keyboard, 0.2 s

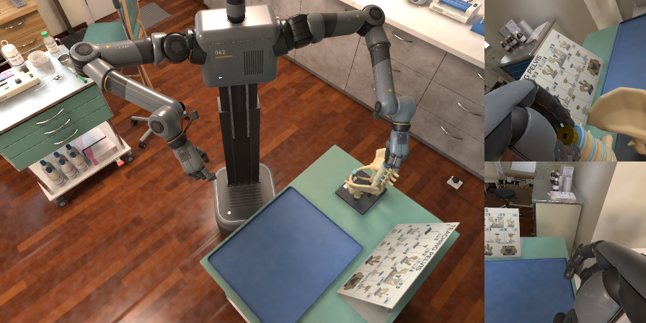R -137 915 604, 43 89 17, 26 6 -96, 28, tips 17 16 108, 27 77 109, 6 43 74, -13 40 67. L 537 1093 744, 0 100 -3, 3 3 100, 20, tips 17 -28 123, 25 -65 125, 6 -63 124, -13 -41 58. Base. Camera 1389, -3 82 57, 100 3 0

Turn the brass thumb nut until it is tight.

R> x1 L> r1 e15 x15 ring 0 -1 -1
